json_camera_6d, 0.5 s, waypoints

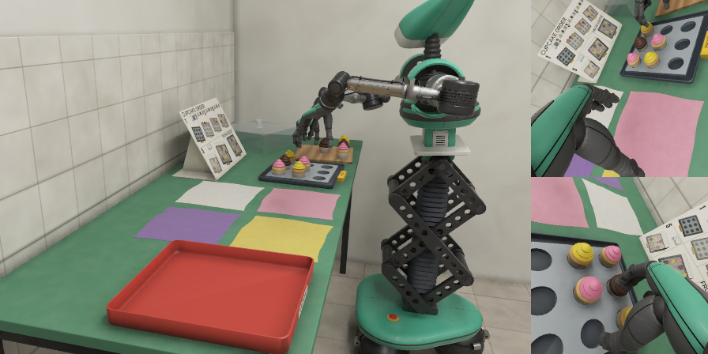R 174 -141 1980, -3 95 31, -86 13 -49, 72, tips 15 3 124, 23 90 125, 6 90 126, -10 40 66, -22 39 59. L 174 -120 1548, -1 95 30, 52 26 -81, 96, tips 15 12 123, 21 -106 124, 4 -106 125, -13 -107 122, -28 -104 102. Base. Camera 585, 2 -95 -30
{"right": {"position": [0.174, -0.141, 1.980], "rotation": [0.510, 0.275, -0.815, -0.860, 0.134, -0.493], "gripper": 0.072, "thumb": [0.015, 0.003, 0.124], "index": [0.023, 0.090, 0.125], "middle": [0.006, 0.090, 0.126], "ring": [-0.010, 0.040, 0.066], "little": [-0.022, 0.039, 0.059]}, "left": {"position": [0.174, -0.120, 1.548], "rotation": [0.852, -0.145, 0.503, 0.523, 0.260, -0.812], "gripper": 0.096, "thumb": [0.015, 0.012, 0.123], "index": [0.021, -0.106, 0.124], "middle": [0.004, -0.106, 0.125], "ring": [-0.013, -0.107, 0.122], "little": [-0.028, -0.104, 0.102]}, "base": [0.000, 0.000, 0.000]}

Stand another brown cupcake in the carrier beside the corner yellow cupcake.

{"right": {"position": [0.247, -0.197, 2.159], "rotation": [0.512, 0.275, -0.814, -0.859, 0.139, -0.493], "gripper": 0.072, "thumb": [0.016, 0.004, 0.124], "index": [0.023, 0.090, 0.125], "middle": [0.006, 0.090, 0.126], "ring": [-0.010, 0.040, 0.066], "little": [-0.022, 0.039, 0.059]}, "left": {"position": [0.174, -0.120, 1.548], "rotation": [0.852, -0.143, 0.503, 0.523, 0.259, -0.812], "gripper": 0.096, "thumb": [0.015, 0.012, 0.123], "index": [0.021, -0.106, 0.124], "middle": [0.004, -0.106, 0.125], "ring": [-0.013, -0.107, 0.122], "little": [-0.028, -0.104, 0.102]}, "base": [0.000, 0.000, 0.000]}
